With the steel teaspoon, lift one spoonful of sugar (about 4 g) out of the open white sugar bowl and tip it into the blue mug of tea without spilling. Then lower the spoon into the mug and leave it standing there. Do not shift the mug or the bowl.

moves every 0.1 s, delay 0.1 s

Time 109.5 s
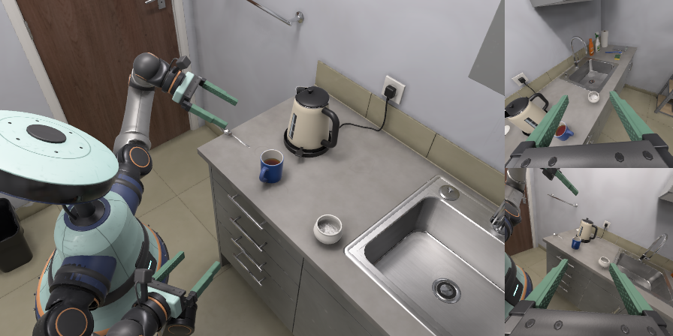C548 R469707370542531585590482462080e450754292 L482682462587545478474502403080e409704523

hold
L504502502
L510505506
L518510512501499501500
L526514518502497501497
L532519524502495501500
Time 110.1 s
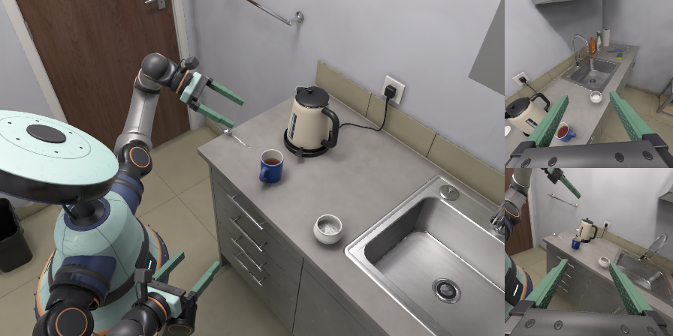C548 R469707370542531585590482462080e450754292 L488685466586546479475503403080e413707524

L536523528501493501496
L536526530500491501500
L534529532500490502500
L532532534500487503500
L529533535500485503497
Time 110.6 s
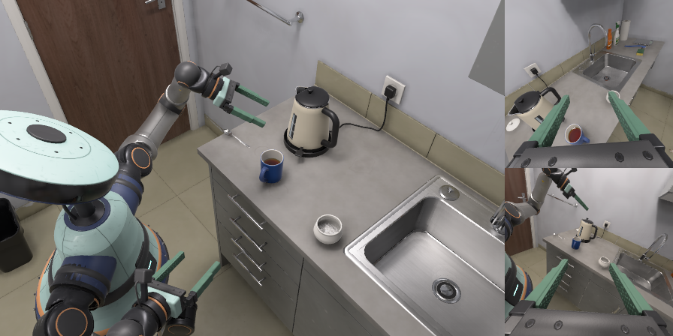C548 R469707370542531585590482462080e450754292 L506699482587549492489503401075e429725522

L525535536499483503500
L521537537499482503500
L516539538498480504500
L511540538498478504494
L506540537497477505500
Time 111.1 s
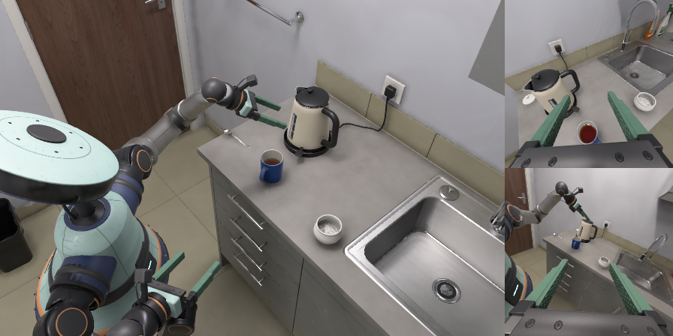C548 R469707370542531585590482462080e450754292 L518719502581555519522500403068e431739519

L500539534497477506497
L496538530496475506500e496497502
L495534525495475505497e494481507
L493531522494475505500e496471509
L491531521494474506500e504475505
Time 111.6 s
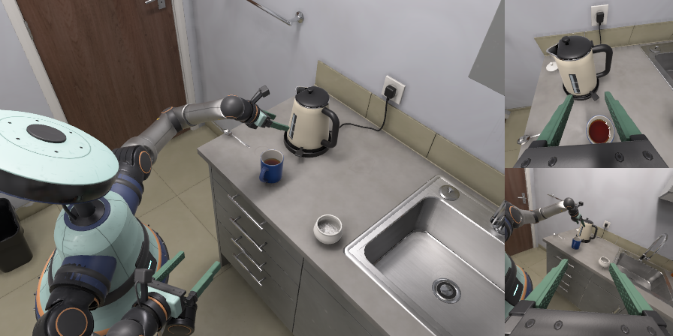C548 R469707370542531585590482462080e450754292 L518740518560566546563497422060e428739520

L490529520494474505500e511491499
L490527519494474504495e515502495
L490528518495474505500e518505493
L489527518496474505496e517504493
L488526519497474504500e514503494
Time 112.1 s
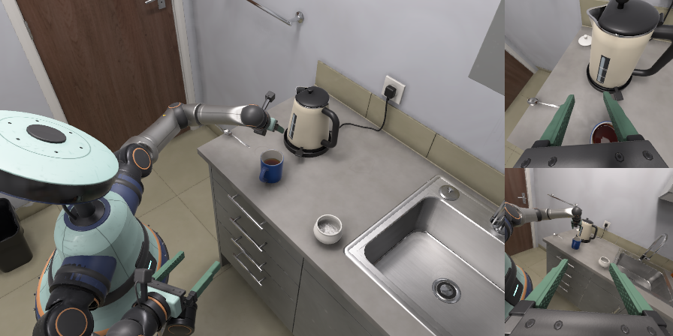C548 R469707370542531585590482462080e450754292 L512756529525576560593499463051e434734519

L487523521498474502500e512501495
L486520521499473501500e510499496
L484517521500473500495e509497497
L484516520501474500500e508497497
L483515519501474500500e509499496
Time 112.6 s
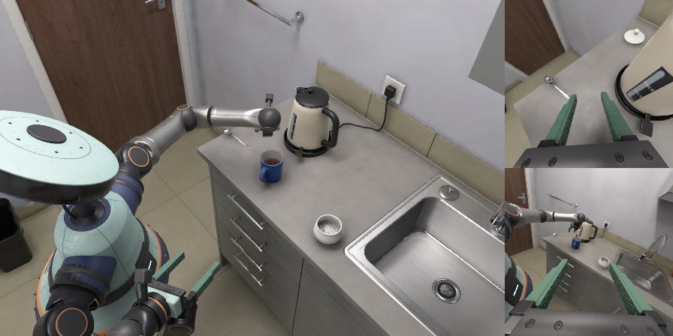C548 R469707370542531585590481462080e450754292 L503768541488578561598501518046e441734517

L483515516502474499500e508495497
L481516514503474500494e509493497
L479515511504475501500e510492497
L478517507505476503497e510491496
L479515503506480504500e510492496
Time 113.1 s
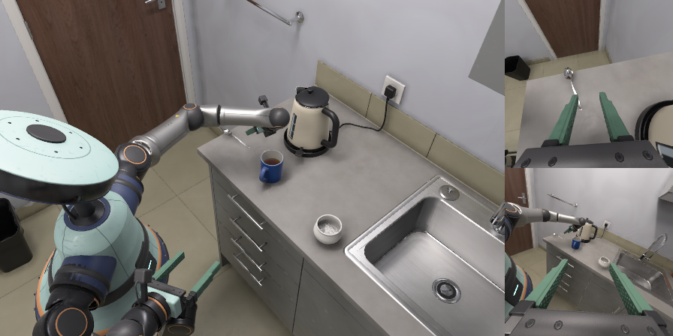C548 R469707370542531585590481462080e450754292 L493776548461575553581500559037e445732515

L481513499506485504500e508493497
L485510497505489504500e506494497
L489507498503492503500e506498497
L494504499502495502500e502498498
hold
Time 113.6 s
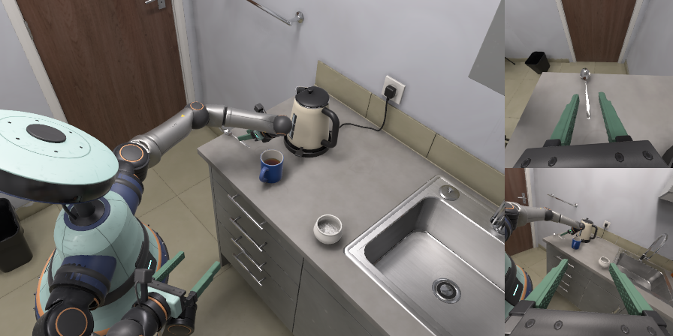C548 R469707370542531585590482462080e449754292 L485782547443567548564500576037e449728513

L500500499
hold
hold
L500502501
L499504500500500500497
L499505500
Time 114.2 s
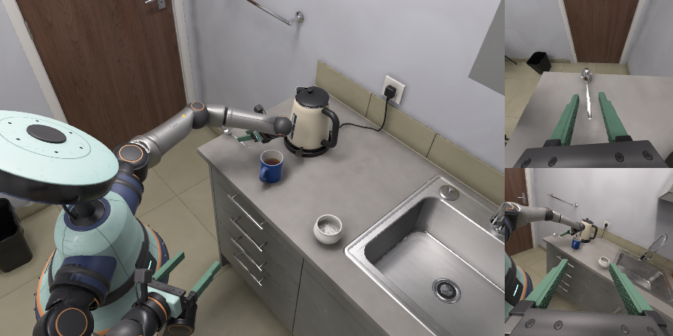C548 R469707370542531585590482462080e450754292 L485782547443567548564500577037e450728513

L499505500
L499505500
L500505499499500500495
L500505500
L499506500500500500496
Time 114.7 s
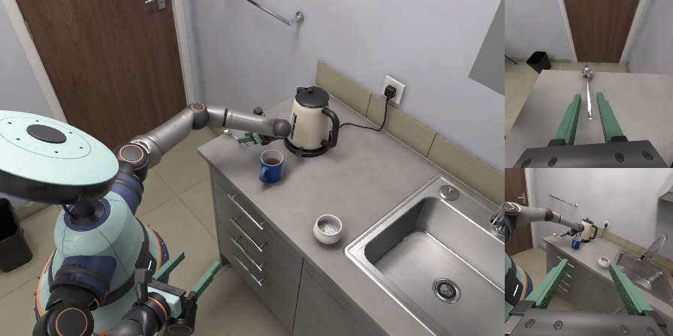C548 R469707370542531585590482462080e450754292 L484785547443567548564500577029e450729513

L498506500
L499505500
L499505500
L500505499
L500505500
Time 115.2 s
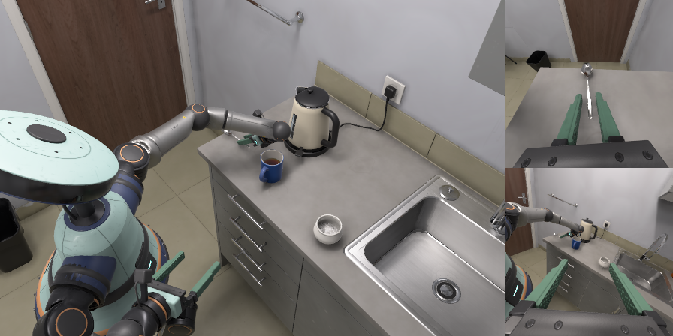C548 R469707370542531585590482462080e450754292 L484788547443567548564500577025e450730513

L500504500
L500503500
L500503500
L500500500
hold
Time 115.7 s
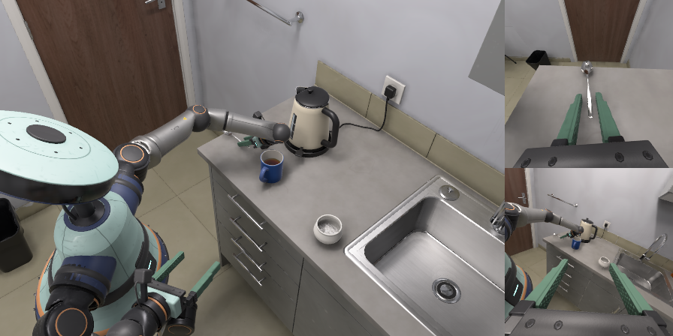C548 R469707369542531585590482462080e450754292 L484790547443567548564500577025e450731512

hold
hold
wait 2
L500500500500500500475
hold
hold
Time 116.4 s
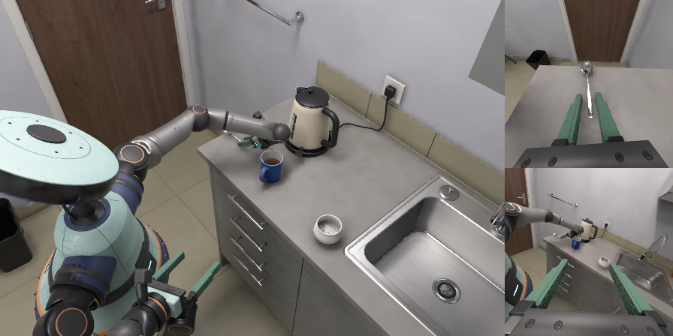C548 R469707370542531585590482462080e450754292 L484790547443567547564500577020e450731513

hold
hold
hold
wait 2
L504494498500502499500
L508486494499506498500
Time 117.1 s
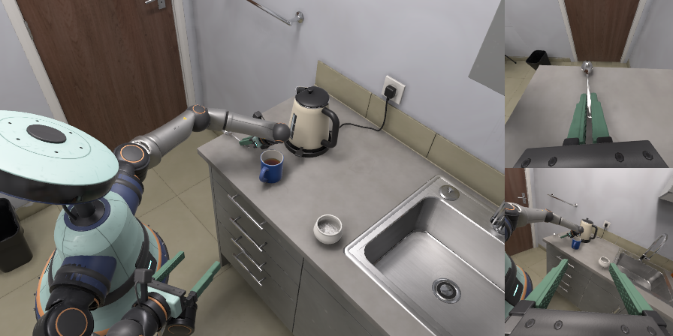C548 R469707370542531585590482462080e450754292 L484789547443567548564500577007e450731513

L514478489498510497500
L519472485497514497500
L522470482494516497500
L525470478492518497500
L527470474491520498500e503484500
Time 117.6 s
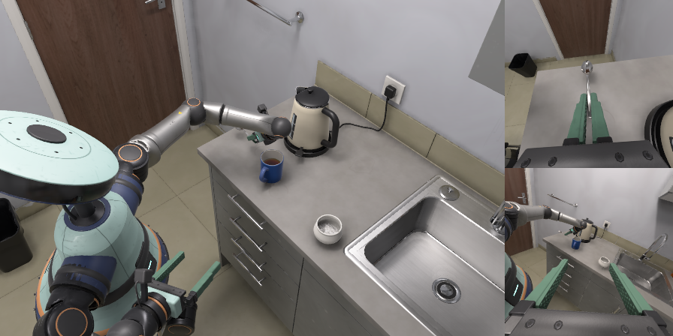C548 R469707370542531585590482462080e450754292 L494776539460574555581500559007e447726515

L527472471490521498500
L526473468489522497500
L525474466488522497500
L523476465488521498500
L523479464489522498500
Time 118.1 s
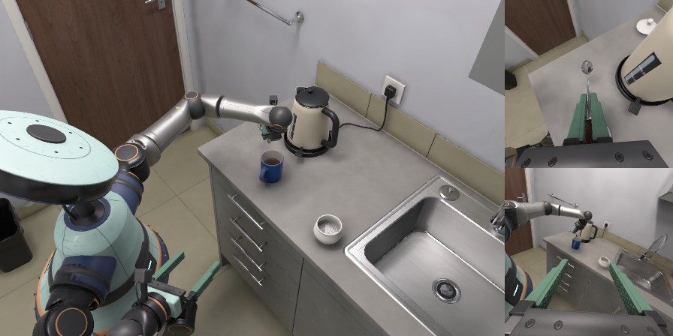C548 R469707370542531585590482462080e450754292 L508760522487586550598503521007e449719514

L522482464490522498500
L521484463490522499500
L520488462490521500500
L518492462491521501500
L517494461492521502500
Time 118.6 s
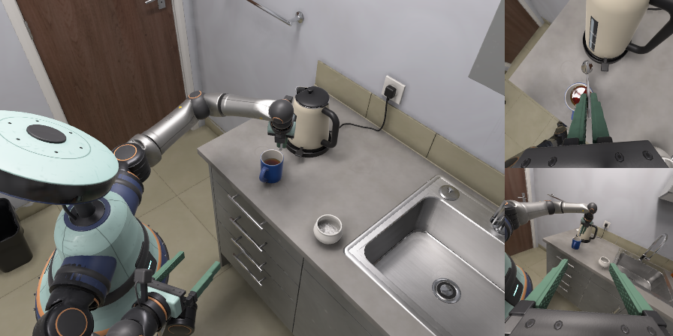C548 R469707370542531585590482462080e450754292 L520752502506594534598501480007e453716511

L516495461493521502500
L515497460494520503500
L513498460494520504500
L513498459494520504500e515492484
L512498459494520504500e516487482
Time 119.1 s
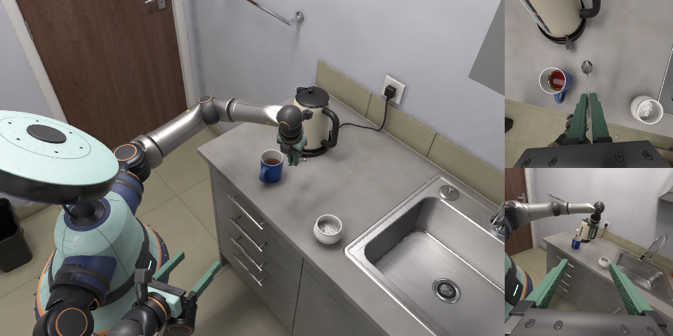C548 R469707370542531585590481462080e450754292 L528749481512598518582501443007e462715504

L512498458494519505500e517491479
L511499459495519505500
L510501459496519505500
L510501460497518505500
L509502462497516505500
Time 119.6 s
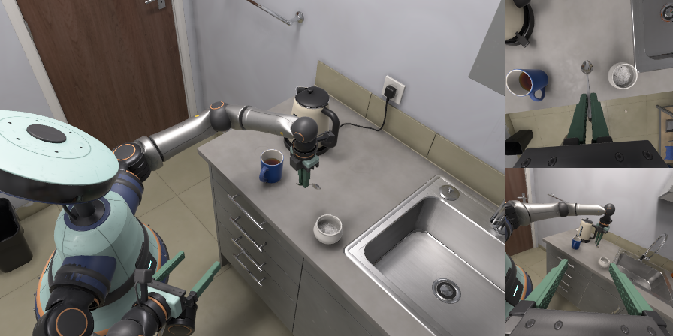C548 R469707370542531585590481462080e450754292 L535749458507600505556501417007e472711492

L507503465497515504500
L506504468498513504500
L505504471499512504500
L504504477499509503500
L503503484499506501500
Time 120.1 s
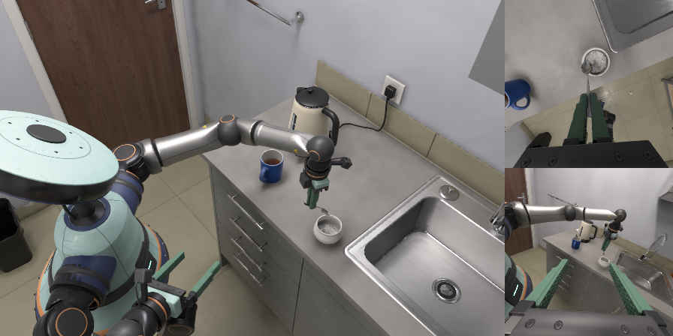C548 R469707370542531585590482462080e450754292 L539751440499600501533501406007e480710476

L501501493499503500500
hold
hold
hold
L501503500500500502500
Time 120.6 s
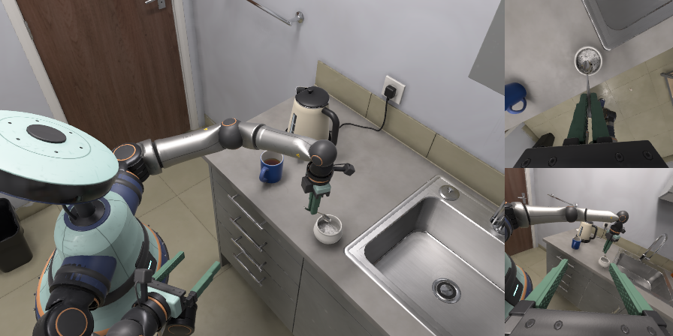C548 R469707370542531585590481462080e450754292 L539751437498600499529500404007e481710473

L502506500499500504500
L503512499499500505500
L504516500499500506500
L504521501499500506500
L503523501499500504500
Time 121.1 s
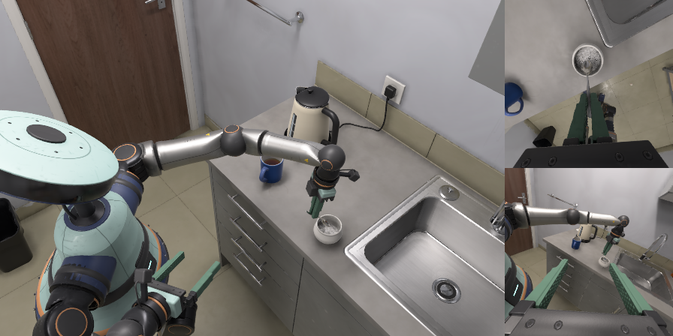C548 R469707370542531585590482462080e450754292 L541757437489599497529501404007e483712468

L502522500
L501519500
L502513500
L503508501
L504506501500500499500
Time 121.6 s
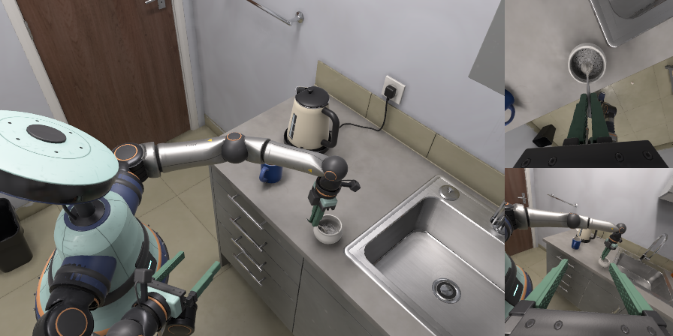C548 R469707370542531585590481462080e450754292 L542767437487599497529501404007e484717465

L504505501501500496500
L503504501502500493500
L502504501503501490500
L500502500504501485500
L497500499505500481500
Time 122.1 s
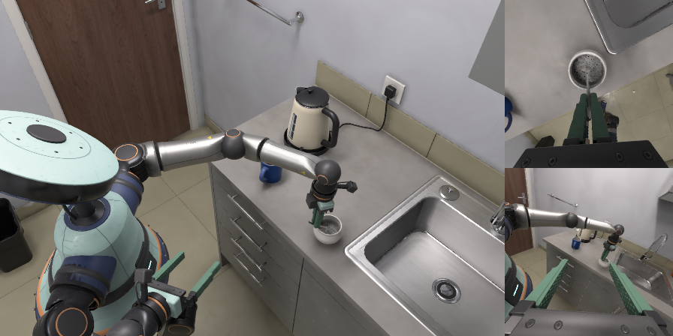C548 R469707370542531585590482462080e450754292 L544769438500600501529501404007e482718471

L494500498505500478500
L490501496506501475500
L487502495507501472500
L486504495509501467500
L487506495509501465500
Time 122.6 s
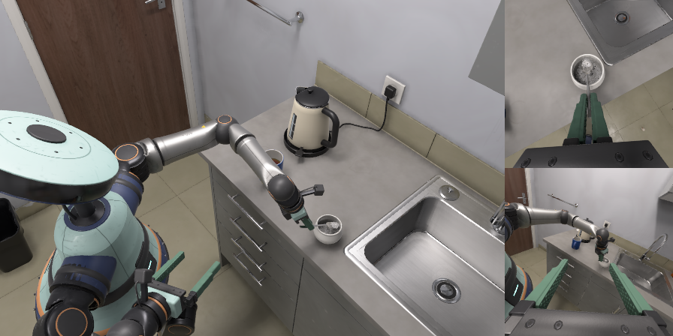C548 R469707370542531585591482462080e450754292 L538771437552584517529501404007e474721490

L491503495508501467500
L495500496507500472500
L499497497505500480500
L500496499503500487500e503502494
L501496500502500493500e502497498
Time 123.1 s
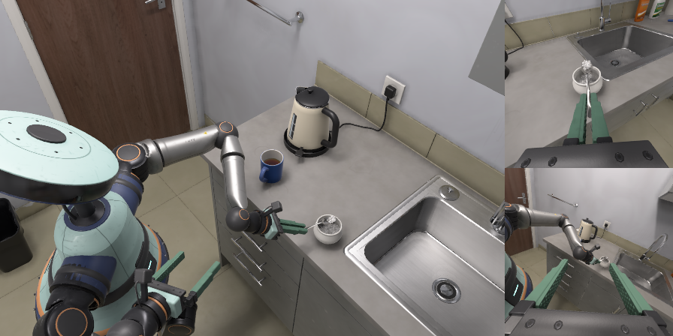C548 R469707370542531585591482462080e450754292 L536771435582552525529500404007e474727490

L501496500501500496500e502494498
hold
hold
hold
hold
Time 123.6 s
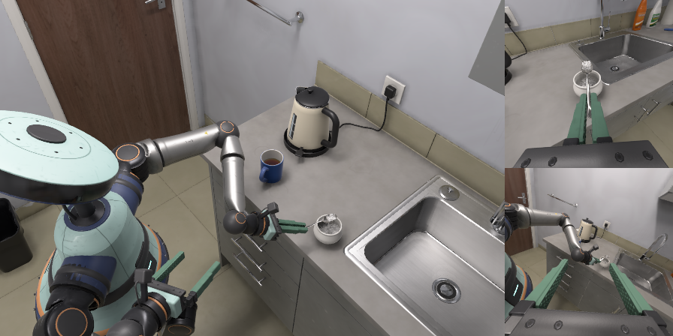C548 R469707370542531585590482462080e450754292 L536770436584547526529499404007e474726489

hold
hold
hold
L500500499500499502500
L499499498499497505500
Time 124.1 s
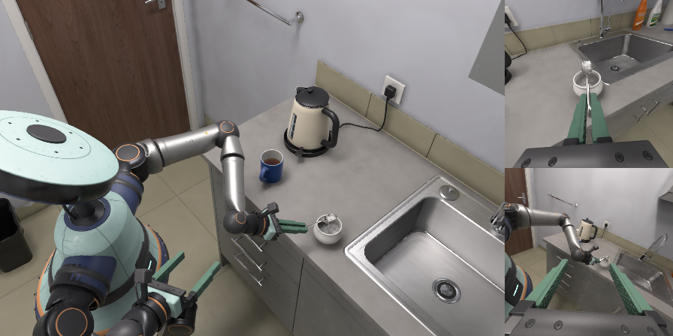C548 R469707370542531585590482462080e450754292 L536770436584547526530500404007e474726489

L499497497498495507500
L499497497497494510500
L500496495495492513500
L500494493493490515500
L501492492492487518500
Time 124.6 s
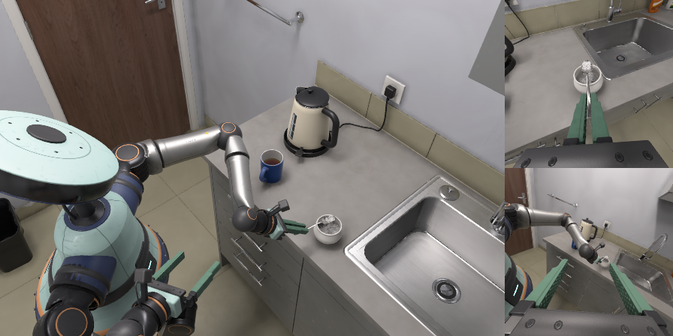C548 R469707370542531585590482462080e450754292 L535769433570564531540499409007e477724485

L503491491491485520500
L504489492488486520500
L506487493486486520500
L507487496485486520500
L509489498484487520500
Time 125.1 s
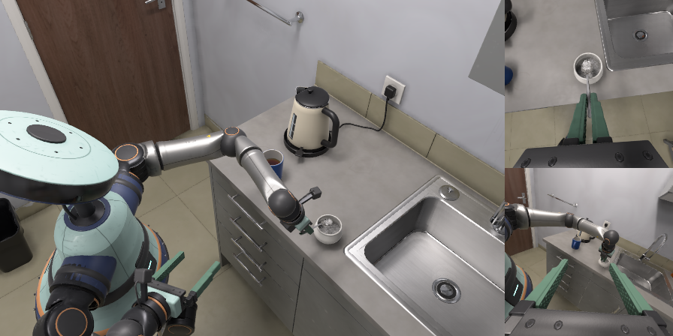C548 R469707370542531585590481462080e450754292 L537763429532591526563500422007e481720474

L511489500483487519500
L512489502483487517500
L511491505483489515500
L511493507483490514500
L509500507486492511500
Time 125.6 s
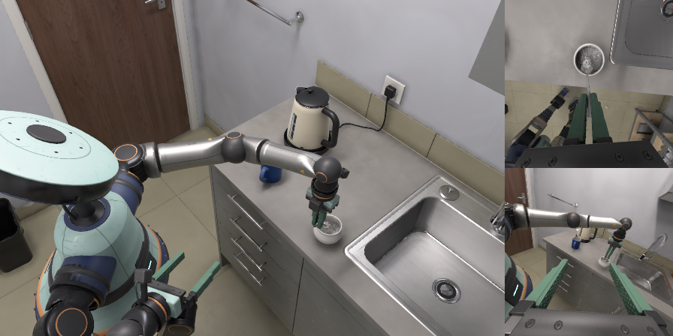C548 R469707370542531585590481462080e450754292 L543757429497600496579500438007e484716465

L505511505490496508500
L503519504494499504500
L502522502
L501518502
L501513503502500500500
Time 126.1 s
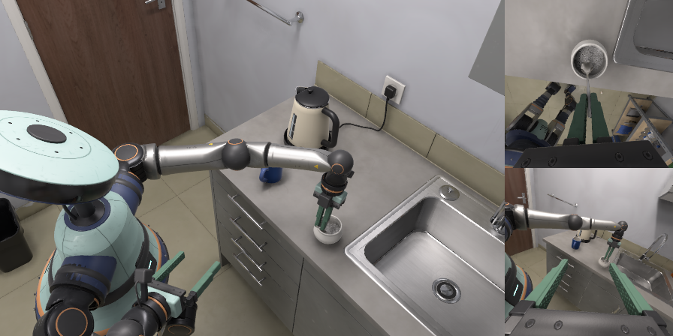C548 R469707370542531585590482462080e450754292 L545764431487598482582500442007e485717459

L502509503504500498500
L502508502507500495500
L502507502509500493500
L502506502510500492500
L503504501512500491500
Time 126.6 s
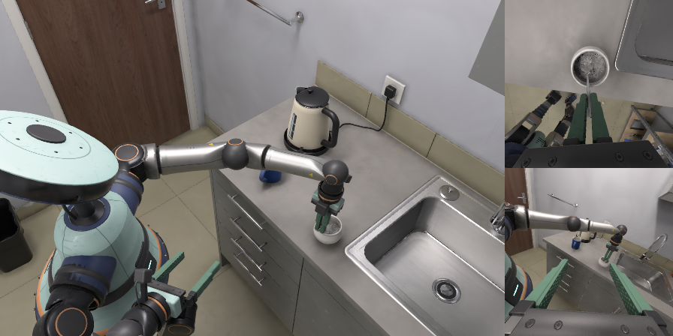C548 R469707370542531585590481462080e450754292 L546769432495600494582500442007e484720462

L501501499514500489500
L500500496516500487500
L498500494518500486500
L496501491520500486500
L495502489521500485500
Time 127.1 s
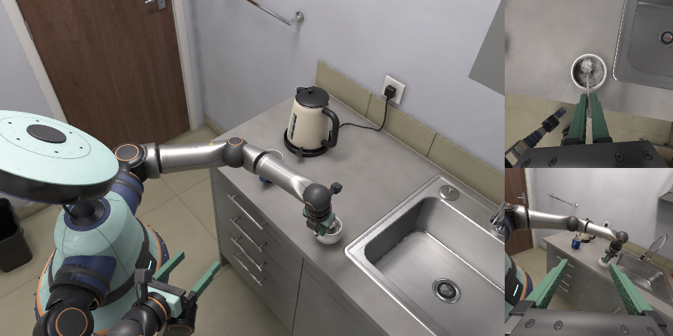C548 R469707370542531585591482462080e450754292 L546770431517595524582500443007e484721465

L494503489523501483500
L494504489525501481500e503500472
L495503491524500482500e502493468
L496500494521500484500e501490468
Re500500500 L498498498517500488500e499491473
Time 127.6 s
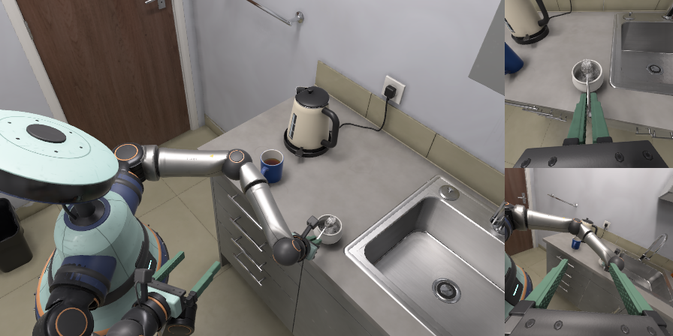C548 R469707369542531585590482462080e449754292 L543772425545562564582500443007e485719449

L500497500513500491500
L501496501508500494500
L500497501504500497500
L500498500502500499500
hold
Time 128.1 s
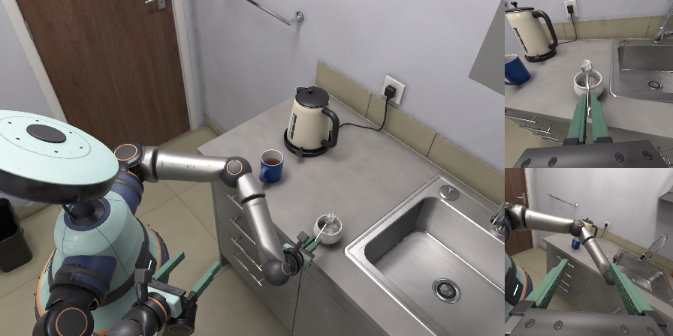C548 R469707370542531585590482462080e449754292 L543770426551547572582500443007e485718444

hold
hold
hold
hold
L500500500500500499500
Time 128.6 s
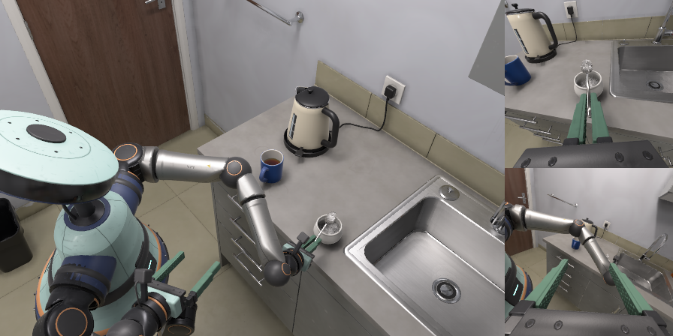C548 R469707370542531585590482462080e449754292 L543770426551547572582500443007e485718443

hold
hold
L498498504e500492502
L494496509500500501500e500487509
L490494515499499501500e500483516
